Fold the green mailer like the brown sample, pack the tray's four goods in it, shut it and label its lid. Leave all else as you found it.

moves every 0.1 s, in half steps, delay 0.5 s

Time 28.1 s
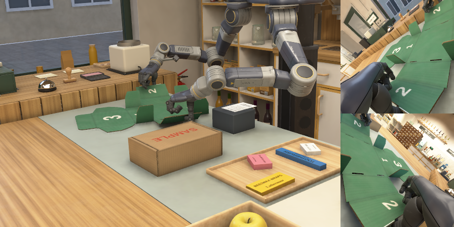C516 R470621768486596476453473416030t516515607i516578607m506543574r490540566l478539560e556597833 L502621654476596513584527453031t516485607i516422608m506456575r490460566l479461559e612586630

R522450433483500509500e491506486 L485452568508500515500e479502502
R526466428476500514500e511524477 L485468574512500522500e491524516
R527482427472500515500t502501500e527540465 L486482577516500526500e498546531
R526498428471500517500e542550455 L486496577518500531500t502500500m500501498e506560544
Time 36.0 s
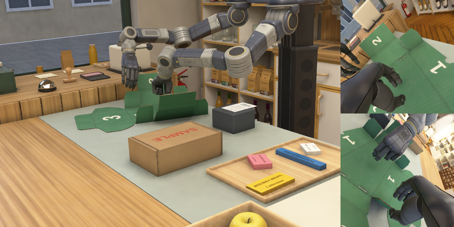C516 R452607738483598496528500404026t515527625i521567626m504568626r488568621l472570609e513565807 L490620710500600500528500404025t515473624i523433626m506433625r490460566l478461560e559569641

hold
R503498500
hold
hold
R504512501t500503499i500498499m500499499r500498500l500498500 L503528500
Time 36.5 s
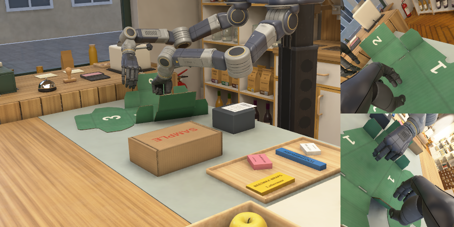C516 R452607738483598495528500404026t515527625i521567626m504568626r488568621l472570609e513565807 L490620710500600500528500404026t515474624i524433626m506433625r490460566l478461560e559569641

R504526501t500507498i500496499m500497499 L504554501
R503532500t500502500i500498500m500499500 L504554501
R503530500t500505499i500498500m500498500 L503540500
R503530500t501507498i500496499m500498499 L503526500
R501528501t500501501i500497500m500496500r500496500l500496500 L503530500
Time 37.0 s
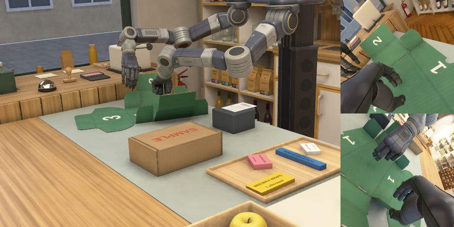C516 R452607738483598495528500404026t515527625i521567626m504568626r488568621l472570609e513565807 L490620709500600500528500404026t515474624i523433626m506433625r490460566l478461560e559569641

R499518501t500500501i500497500m500496500l500495500e497500497 L501530499i500498500
Ri500498501r500496500l500495500 Lm500499500e500506503
Rt500503500i500497500m500496500r500496500l500495500 L503530497
R499500499t500503500i500496500m500496500r500496500l500495500 Lt500498500
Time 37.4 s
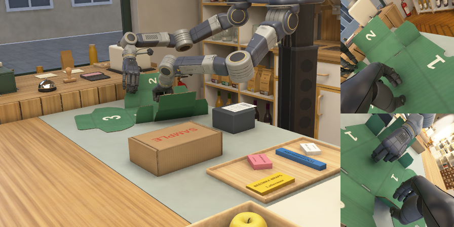C516 R452614738483598495528500404018t515532624i521564625m504566625r488566621l472568609e514568806 L490629710499600500528500404026t515474624i523434625m506433625r490460566l478461560e560574643

Rt500503500i500495500m500496500r500496500l500495500 Lt500499500
Rt500503500m500496500r500496500l500495500 Lt500495500i500501500m500502500r500500499l501500499
Rt500503500i500496500m500496500r500496500l500495500 Lt501491499i500503500m500504499r500500497l501500497
Rt500503500i500495500m500496500r500495500l501495500 Lt501486497i499505499m500506498
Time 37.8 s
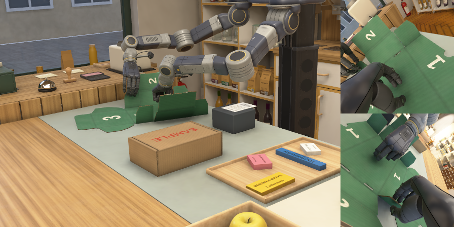C516 R452617738483598495528500404013t515533624i521560625m504561625r488562621l472563609e514569806 L490629710500600500528500404026t515475624i524434625m506433625r490460566l478461560e559573643

Rt500504500i500495500m500495500r500495500 Lt501487497r500500497
Rt500505499i500497499m500499500r500494500l501497500 Lt500489498m500502500r500500497l501500497
Rt502520492i499491495m500497498l500498500 L503528497500502500500t500494499i500503500m500499501
Rt504532484i499484492m501494496 Lt500499500i500501500m500497501r500500497
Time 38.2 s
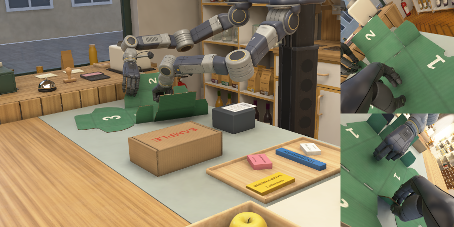C516 R452617738483598495528500404004t515537624i521556625m504556625r488557621l472557609e514569806 L490629710500600500528500404026t515475624i524434625m506433625r490460566l479461559e559573643

Rt505535481i499481491m501492495r501495497 Lt500500501i500500501r500500497l500500498
R503500500t504534481i498480490m501490495r501494497l500498500 L504528496t499502501m500497501r500499498l500499499
R518496492499500507500 Li500499501
R534494488498500514500 Lt499503502m500498501r499499501l500499501
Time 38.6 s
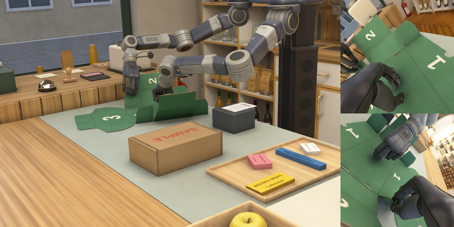C516 R452617738483598495528500404001t515538625i521553626m504553625r488551622l473553609e514569806 L490629710500600501528501404016t515468622i523435624m506439624r490460562l479461556e559573643

R548494496495500520500i500481491m500491496 Lt499504502r499500503l500500502
R557498507492498523500 Li500498501l500501503
R565508512491496524500 Lr500500503
R571518515491492527500e571556556 Lt499505501l500501502
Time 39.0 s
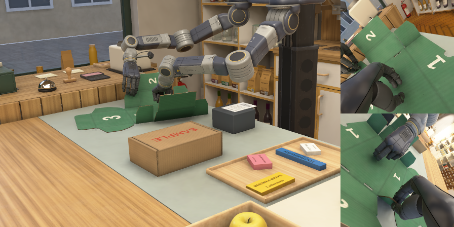C516 R453617738482598495528500404000t515540624i519553625m505553624r488551622l472551609e514569806 L490629710500600501528501404018t516468623i524435624m506436624r491460559l479460554e559574643

R570530513491490527500 Lr500500502
R563542512490490526500t509534482m500492496 Lm500498500
R553552511490494526500 Ll501500501
R538552509492498523500 Lr500500501
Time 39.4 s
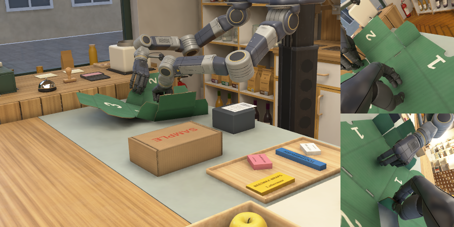C516 R461615737465593490529500404000t513540624i521552625m505552624r488552622l472550609e522577817 L490629710500600501528501404018t516467623i524435625m506435625r490460562l479460556e559574643

R506514500500500500500r501494497l501498499
R474474492509502473500
R450460486513506463500
R441462484512510464500t507526488i498485494m500494498r501496498e399426474
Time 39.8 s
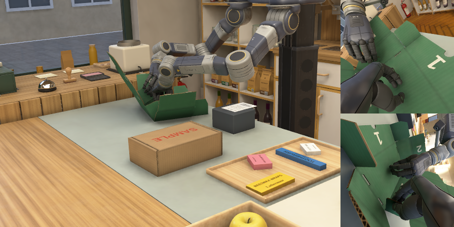C516 R474620740445581479535500406000t513540623i521553625m505552624r488551622l472550609e539590827 L490629710499600501528501404018t516468623i524436625m506435625r490460564l478461557e559574643

R460478490506508479500t502509497i499495498m500498499r500498499l500499500
R481494496t499499500i501501500m500500499r500500499l500502500
Rt499498500i502502500m500501499r500501499l500504501
Rt500497500i501504500m500503499r500503500l500505500
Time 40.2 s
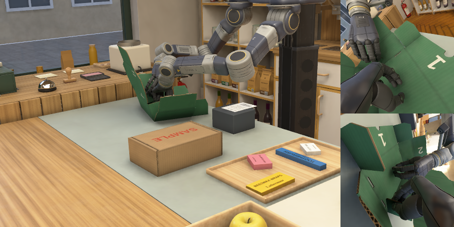C516 R473619740449584481535500406000t514540624i521553625m505552624r488551622l472550609e542593827 L490629710499600501528501404019t516468623i523436625m506434624r490460565l479461558e559574643

Rt500497500i500504500m500504500r500504500l500505500
Rt501492500i500508500m500508500r500509500l499514500
Ri500507500m500507501r500509500l500512500 Lr500500499
Rt501495500m500506501
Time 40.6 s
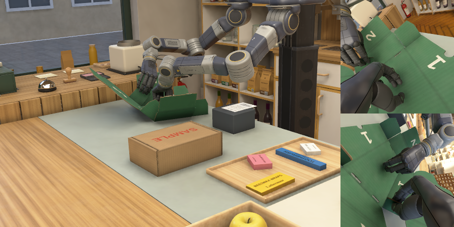C516 R467616738460591487531500405000t514538624i521554625m505553625r487553622l472550609e528583823 L490629710500600501528501404019t516468623i524436625m506434624r490460565l479461558e559574643

hold
R500492500t501498500i500503500m499503500r500503500l500503500
R499460501500504500500
R506430505500506503500 Ll500500499
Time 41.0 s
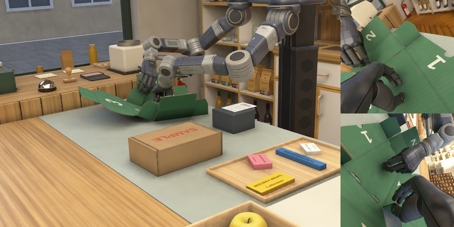C516 R467616738459590487531500405011t514533624i521560625m505559624r487559621l472560609e529583823 L490629710500600501528501404019t516468623i524436625m506434624r490460565l479461558e559574643

R542448514498504511500m500501500r500501500
R579482524496502519500e568536550 Lt499503502
R604498532495500514500e591546552 Lt499503501
R614500539497500509500e599546543
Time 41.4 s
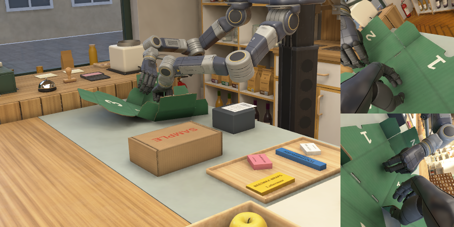C516 R467614738459590487530500405020t515529624i521564625m504564625r487565622l473567609e529583823 L490629710500600501528501404019t516468623i524436625m506434624r490460564l479461558e559574643

R613502543e603542536
R609506544500500500500e610538526
R600522539e614534516
R586532531501500496500e606524506
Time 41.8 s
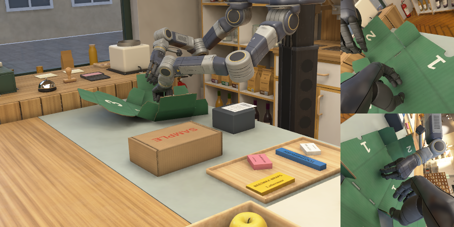C516 R478605743450586486528500404022t515528624i521566625m504566625r487566622l472568609e535584829 L490629710500600501528501404019t516468623i524435625m506433625r490460564l479461557e559574643

R550524517e562512501
R516510504501498496500e517502499 Lr500500499
Lm500501500
Lt500502501
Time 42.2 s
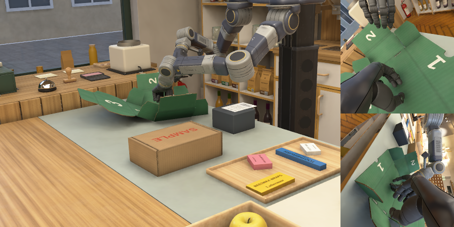C516 R503605752447583485527500404022t515528624i521566625m504566625r487566622l472568609e558594837 L490629710500600501528501404019t516468623i524436624m506434624r490460564l479461557e559574643

Ll500499499
hold
R499504499
R497504497 Lt499503502m500499501
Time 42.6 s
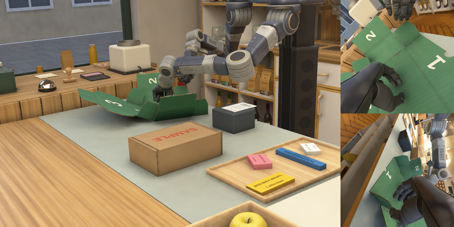C516 R512609755449584485528500404022t515528624i521566625m504566625r487566622l472568609e573597838 L490629710499600501528501404019t516468623i523436624m506434624r490460563l479461557e559574643

Ll501500501
Lt499504502r500500501
R497502500 Lt499505501
hold
R499506499 Lr500500501l500501501
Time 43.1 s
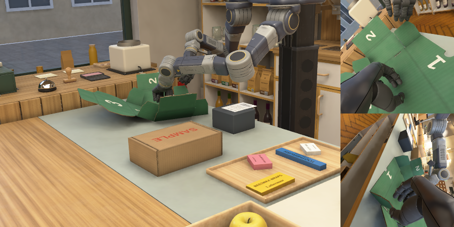C516 R512609755449585485528500404022t515528624i521566625m504566625r487566622l472568609e573597838 L490629710499600501528501404018t516468623i524436625m506434624r490460563l478460556e559574643

R501520499
R501534499
R499538499
R499532499t500504500i500496500m500495500r500495500l500495500
R500518500
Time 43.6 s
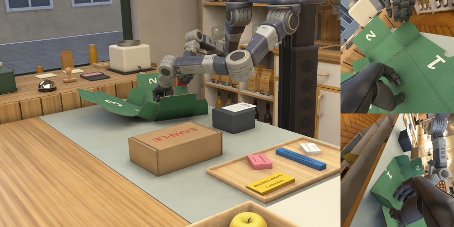C516 R511610755449585485528500404022t515528624i521566625m504566625r487566622l472568609e573597838 L490629710499600501528501404018t516468623i524436625m506434625r490460564l479460557e559574643

Ri500496500r500495500l500495500
Rt500503500i500495500m500495500r500495500l500495500
Rt500503500m500495500r500495500l500495500
Ri500495500m500495500r500495500l500495500 Lr500500501
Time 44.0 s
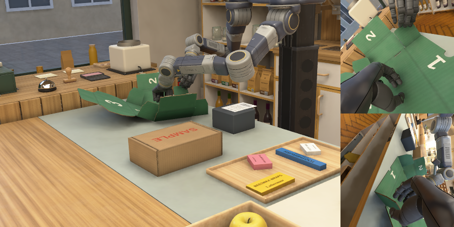C516 R512616755449585485528500404022t515528624i521566625m504566625r487566622l472568609e577598838 L490629710499600501528501404018t516468623i523436625m506435625r490460564l479461558e559574643

Rt500503500i500495500m500495500r500494500l500495500
Rt500503500i500495500m500495500r500494500l500495500
Rt500503500i500495500m500495500l500495500
Rt500504500i500495500
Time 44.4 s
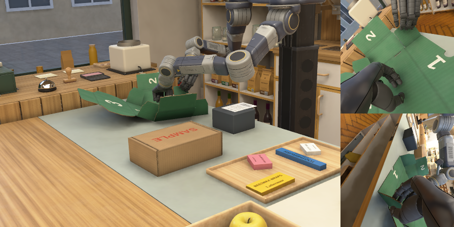C516 R512618755449585485528500404013t515532624i521561625m504560625r487560622l472562609e578599837 L490629710499600501528501404018t516468623i523436625m506435625r490460564l479461558e559574643

Rt501509497i499494498m500498499r500496500l500496500
Rt502523490i499488494m501495497
Rt504535482i498482490m501492495
Ri498480490
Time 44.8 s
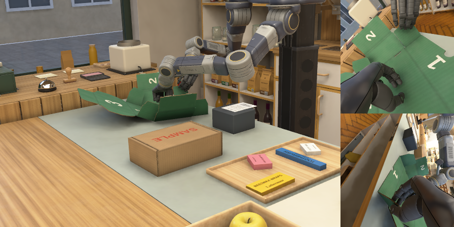C516 R512618755449585485528500404004t515536624i521555626m504554625r487554622l472556609e578599837 L490629710499600501528501404018t516468623i523436625m506435625r490460565l479461558e559574643

R497498494i497479490m500490495r501494497l501498500
R488490481500500503500
R476484472499502504500
R462484476500502506500r502494497
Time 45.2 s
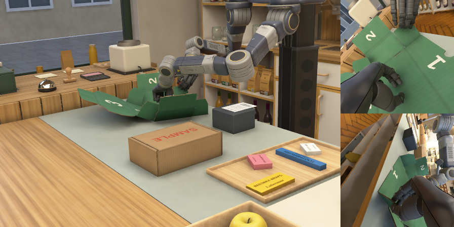C516 R512618755449585485528500404000t516538624i521554626m504551625r487549622l472551609e578599837 L490629710499600501528501404018t516468623i523436625m506435625r490460565l479461558e559574643

R448488482499500507500
R434494482497502509500m503489494r501496498
R429504480498504511500
R429518480498504511500m503487492
